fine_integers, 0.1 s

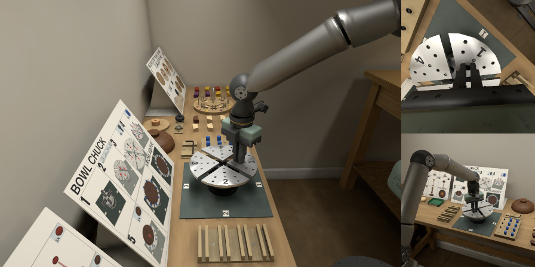R 608 -85 107, 0 0 -100, -67 74 0, 8. Base. Camera 715 541 556, 1 -87 -50, -100 0 -2
60765,-8474,10663,-11338,29262,-52,847,0,0,0

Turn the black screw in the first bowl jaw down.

60779,-8480,10566,-4195,31108,-63,0,8,6,2
